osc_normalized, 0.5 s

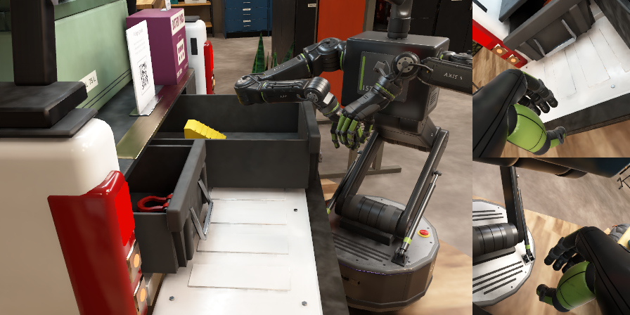R 220 -58 143, -1 0 -100, -63 78 1, 29, tips 15 24 124, 21 69 126, 3 68 125, -13 69 121, -27 71 109. L 422 52 264, 0 0 -100, -71 70 0, 30, tips 15 -24 124, 21 -69 125, 4 -68 125, -13 -70 122, -28 -72 109. Camera 1388 430 721, -69 -56 -45, -62 78 -3

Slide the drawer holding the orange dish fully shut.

[0.075, -0.109, 0.003, 0.001, 0.000, -0.008, 0.77, 0.000, 0.060, 0.004, 0.003, -0.069, 0.001, 0.005, -0.058, 0.007, 0.001, -0.047, 0.000, 0.001, -0.057, 0.002, 0.000, 0.000, 0.000, 0.000, 0.000, 0.000, 0.38, 0.000, 0.000, 0.000, 0.000, 0.000, 0.000, 0.000, 0.000, 0.000, 0.000, 0.000, 0.000, 0.000, 0.000, 0.000]
